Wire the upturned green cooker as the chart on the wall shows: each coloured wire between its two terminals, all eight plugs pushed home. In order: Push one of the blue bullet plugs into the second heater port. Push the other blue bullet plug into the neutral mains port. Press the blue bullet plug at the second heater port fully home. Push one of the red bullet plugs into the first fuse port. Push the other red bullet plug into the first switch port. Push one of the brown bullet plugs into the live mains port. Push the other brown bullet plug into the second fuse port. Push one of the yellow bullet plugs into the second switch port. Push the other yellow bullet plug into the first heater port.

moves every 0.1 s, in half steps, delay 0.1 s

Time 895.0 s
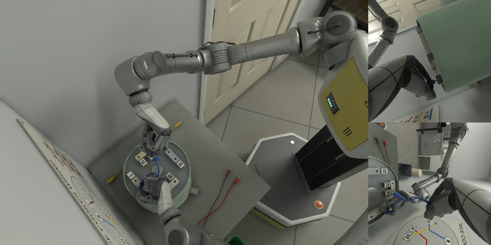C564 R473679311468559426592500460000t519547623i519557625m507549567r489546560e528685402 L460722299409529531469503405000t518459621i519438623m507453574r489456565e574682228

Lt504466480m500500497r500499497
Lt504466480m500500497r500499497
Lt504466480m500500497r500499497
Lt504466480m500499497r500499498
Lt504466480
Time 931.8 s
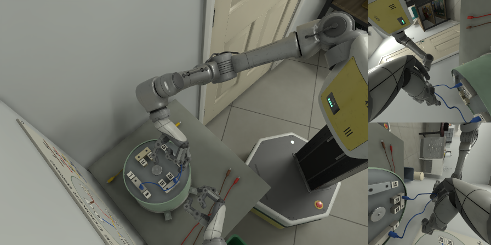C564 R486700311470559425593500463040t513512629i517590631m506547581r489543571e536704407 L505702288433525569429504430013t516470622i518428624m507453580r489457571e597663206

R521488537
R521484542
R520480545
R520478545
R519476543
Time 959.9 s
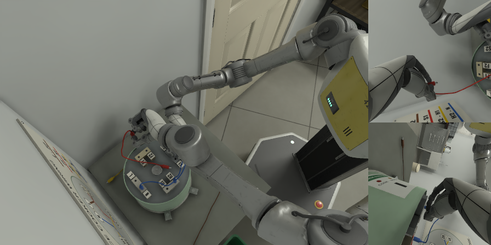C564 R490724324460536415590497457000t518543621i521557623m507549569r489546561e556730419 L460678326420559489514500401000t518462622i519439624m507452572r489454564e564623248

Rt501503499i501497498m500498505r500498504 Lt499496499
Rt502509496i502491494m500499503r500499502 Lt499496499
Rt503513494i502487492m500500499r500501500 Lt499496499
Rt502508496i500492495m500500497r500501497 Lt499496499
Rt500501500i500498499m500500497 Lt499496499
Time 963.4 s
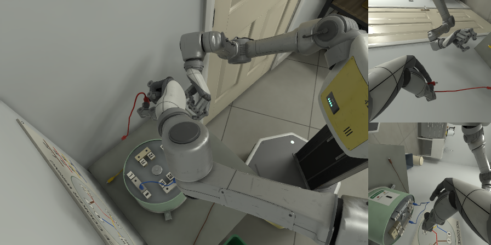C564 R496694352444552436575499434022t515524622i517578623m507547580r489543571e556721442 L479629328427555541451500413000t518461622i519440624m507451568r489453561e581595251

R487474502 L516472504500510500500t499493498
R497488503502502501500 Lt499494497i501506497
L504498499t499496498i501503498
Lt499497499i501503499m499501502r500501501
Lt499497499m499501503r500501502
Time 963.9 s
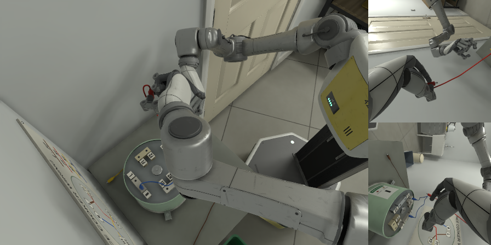C564 R495692352443552437574500433022t515524622i517578623m507547580r489543571e554719442 L481627328429555543448500415000t518462622i519439624m507452568r489454561e581594252

Lt499497499m500501503
Lt499497499m500500502r500501502
Lt499497499m500500502
Lt499497499
L503498499t499497499
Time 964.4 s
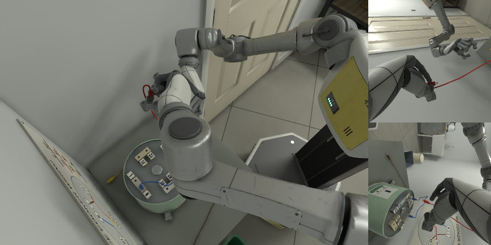C564 R495692352443552437574500433022t515524622i517578623m507547580r489543571e554719442 L481627328429555543448500415000t518462622i520439624m507452572r489455564e581594252

Lt499497499
Lt499497499
Lt499497499
Lt499497499
Lt499497499
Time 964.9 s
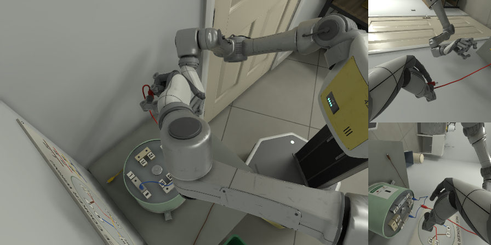C564 R495692352443552437574500433022t515524622i517578623m507547580r489543571e554719442 L481627328429555543448500415000t518462622i520439624m507452572r489455564e581594252

Lt499497499
Lt499497499
Lt499497499
Lt499497499
Lt499497499
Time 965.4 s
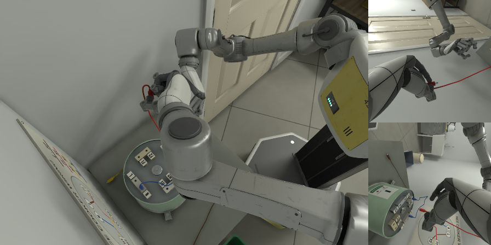C564 R495692352443552437574500433022t515524622i517578623m507547580r489543571e554719442 L481627328429555543448500415000t518462622i520439624m507452572r489455564e581594252

Lt499497499
Lt499497499
Lt499497499
Lt499497499
Lt499497499
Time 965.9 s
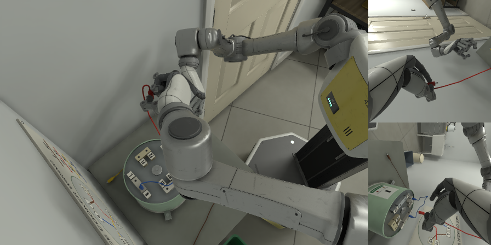C564 R495692352443552437574500433022t515524622i517578623m507547580r489543571e554719442 L481627328429555543448500415000t518462622i520439624m507452572r489455564e581594252

Lt499497499
Lt499497499
Lt499497499
Lt499497499
Lt499497499
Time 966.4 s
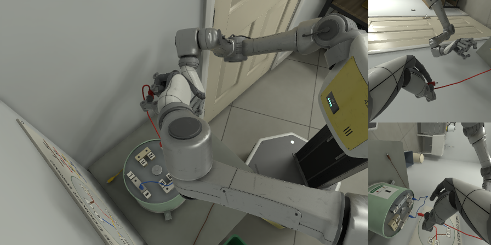C564 R495692352443552437574500433022t515524622i517578623m507547580r489543571e554719442 L481627328429555543448500415000t518462622i520439624m507452572r489455564e581594252

Lt499497499
Lt499497499
Lt499497499
hold
hold
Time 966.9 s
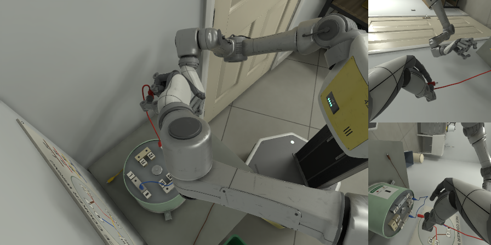C564 R495692352443552437574500433022t515524622i517578623m507547580r489543571e554719442 L481627328429555543448500415000t518462622i520439624m507452572r489455564e581594252

hold
hold
hold
hold
hold
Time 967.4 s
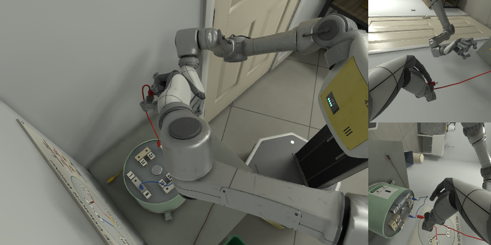C564 R495692352443552437574500433022t515524622i517578623m507547580r489543571e554719442 L481627328429555543448500415000t518462622i520439624m507452572r489455564e581594252

hold
hold
hold
hold
hold
R501498496
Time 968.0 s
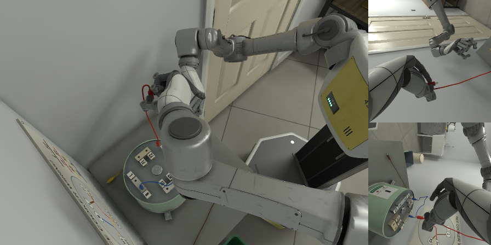C564 R495692352443552437574500433022t515524622i517578623m507547580r489543571e554719442 L481627328429555543448500415000t518462622i520439624m507452572r489455564e581594252

R493504485
R480512472
R465520455
R457526442499500502500
R454528439
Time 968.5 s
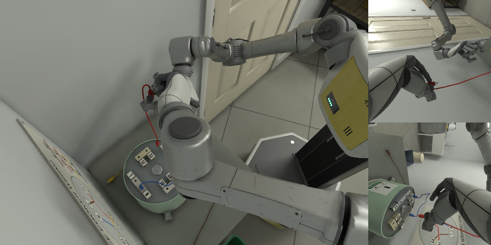C564 R486698341443552437574500433022t515524622i517578623m507547580r489543571e550719434 L480627328429555543448500414000t518462622i520439624m507452572r489455564e581594252

R456524439e479498441
R463516450
R473510463
R483504477
R492498487
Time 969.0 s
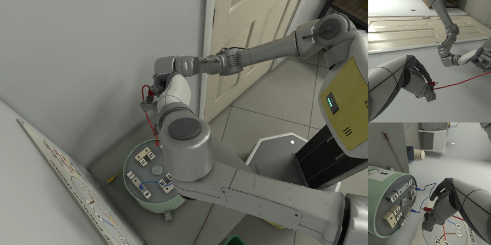C564 R478702331443552437574500433022t515524622i517578623m507547580r489543571e545717423 L481627328429555543448500414000t518462622i520439624m507452572r489455564e581594252

R498496495
R501498498
hold
hold
R499496497t500502500i500498500
R494496494t501505500i500495500
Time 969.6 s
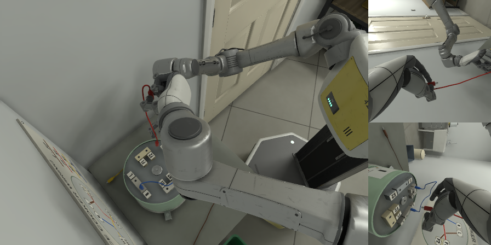C564 R477701330442552437574500433022t515524622i517577623m507547580r489543571e545716422 L481627328429555543448500415000t518462622i520439624m507452572r489455564e581594252

R493496491
R496498492t501504500i501495500
R498498495t501504500i501495500
R497498497t501504500i501495500
R499496497t500504500i500495500
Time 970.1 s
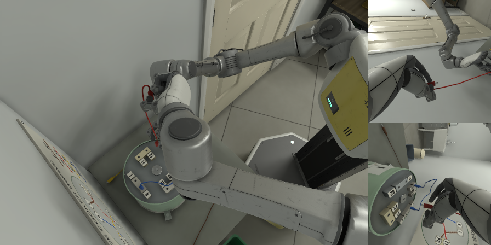C564 R475701328443552437574500433010t517532622i518569624m507547580r489543571e544715420 L481627328429555543448500415000t518462622i520439624m507452572r489455564e581594252

Rt501504500i500495500
R503498499t500504500i500495500
Rt501504500i501495500
Rt501504500i501495500
Rt501504501i501495500
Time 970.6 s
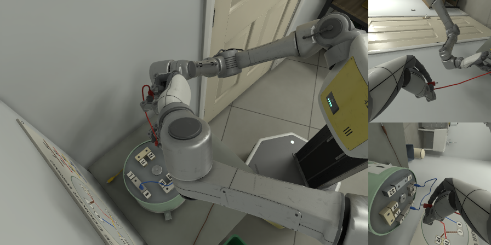C564 R475701328442552437574500433001t517537622i519562624m507547580r489543571e544715420 L481627328429555543448500415000t518462622i520439624m507452572r489455564e581594252

Rt500505499i501494497m500500499
Rt502519491i504481487m500500497r500500498
Rt504532482i507470477m500500496r500500497
Rt505536479i508469474r500500497
Rt505535480i508469476m500500497r500500497
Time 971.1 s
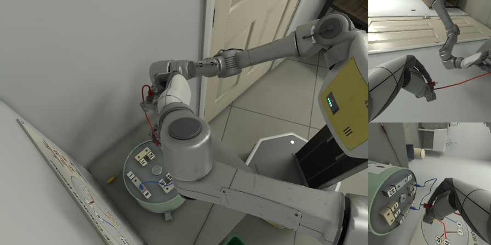C564 R475701328442552437574500433000t518539621i519560622m507547576r489543568e544715420 L481627328429555543448500415000t518462622i520439624m507452572r489455564e581594252

Rt504535480m500500497r500500497 Lt500497500i500504498
R502494501t504535480m500500497r500500497 L502502501
R504478499t504535480m500500497r500501497 L496520501500502500500
R510460497t504535480m500500497r500501497 L487542500
R530454487499500497500t504534480m500500497r500501497 L477570500e465540502
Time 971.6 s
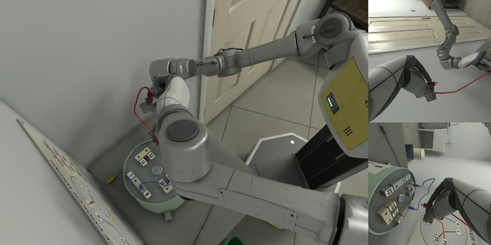C564 R475697328442552437574500433000t518540621i519560622m507547572r489544564e542713420 L479631328429555544447500415000t518462623i519439624m507452572r489455564e579597251

R552464479t504534480m500500497r500501497 L470592500500502500500e456552503
R557506478499500497500t504534480m500501497 L470600500e452562504
R549550482499500496500t504534479r500501499 L470600500502502501500e454566505
R534576487t504534479r500502499 L470598502
R524584494499500497500t504534480 L468596501499502502500
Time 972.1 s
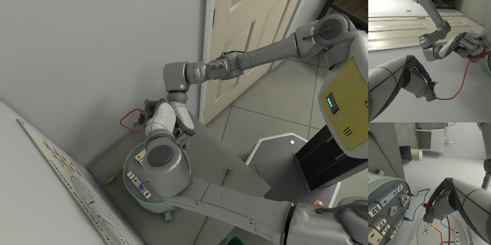C564 R487703323444553437574498432000t518540621i519560622m507548568r489546561e548721420 L470658329430555546446501416000t518462623i519439624m507452572r489455564e568612252

R511576498499500497500t504534480 L474584501
R507562498t504534480e527528495 L481568500
R504540499t504534480e518520492 L488544498500500500500
R504526499t504534480e510510495 L494528500
Rt504534480 L497512501
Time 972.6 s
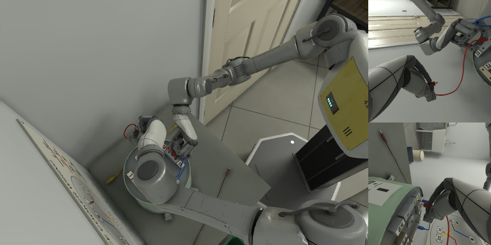C564 R489718322444554437574496432000t518540621i519561622m507548568r489547560e555729420 L464675329431555546445500417000t518462623i519439624m507452572r489455564e561624253

R502502501t504534480 L502502501
R502500501501500498500t504534480
Rt504534479
Rt504534479
Rt504534479
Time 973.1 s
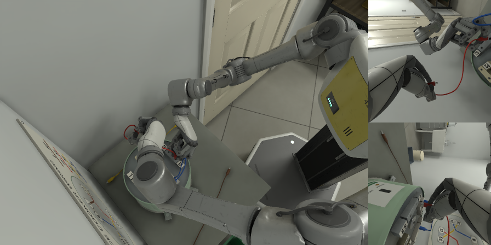C564 R489719322445554437574496432000t518540621i519561622m507548568r489547560e555729420 L464676329431555546445500417000t518462623i519439624m507452572r489455564e561624253

R501500503t504534479
R501502504t504534479
R501506504t504534479
R501508504t504534479
R501508503t504534479
R502506501t504534479
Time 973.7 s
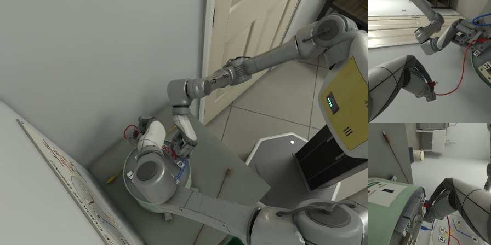C564 R488721323445554437574496432000t518541621i519561622m507548568r489547560e556729421 L464676329431555546445500417000t518462623i519439624m507452572r489455564e561624253

R503506499t504534479
R503506499t504533479
R503506499t504533480
R503508499t504533480
R502510501t504533480
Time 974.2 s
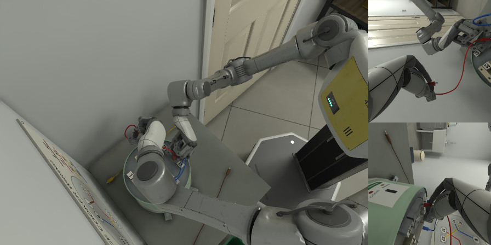C564 R489722323445554437574496432000t518541621i519561622m507548568r489547560e557730421 L464676329431555546445500417000t518462623i519439624m507452572r489455564e561624253

R502512501500500500500t504533479
R503514499t504533479
R503516499t504533480
R503518499t504533480
R501520498t504533480
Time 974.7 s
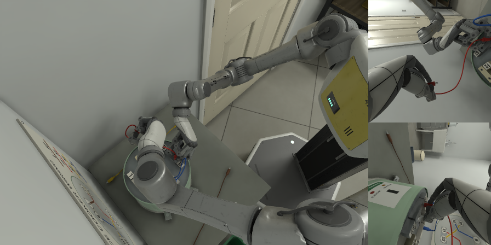C564 R489723324444553436573496432000t518541621i519561622m507548568r489547560e557730421 L464676329431555546445500417000t518462623i519439624m507452572r489455564e561624253

R501520498t504533480i508467475
R503518499t504533480
R503522499t504533480
R503524499t504533480
R500498500500500500500t504533480
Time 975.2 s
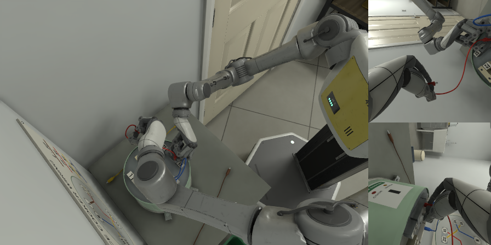C564 R489725323444553436573496432000t518541621i519561622m507548568r489547560e558731421 L464676329430555546445500417000t518462623i519439624m507452572r489455564e561624254

R503498499t504533481
R501500498500500500500t504533480
R503500499t504533480
Rt504533480
Rt504533480
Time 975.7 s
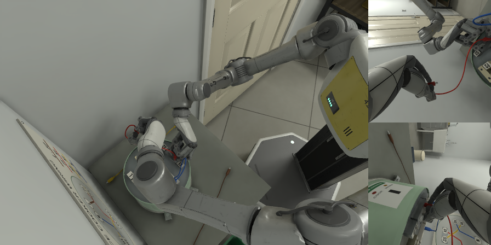C564 R489724323444554437573496432000t518541621i519561622m507548568r489547560e557731421 L464676329431555546445500417000t518462623i519439624m507452572r489455564e561624253

Rt504533480
R503496499t504533480
R504494499t504533480
Rt504533480
Rt504533480
Rt504533480
Rt504533480
R503498499t504533480
Rt504533480 Lt500496498
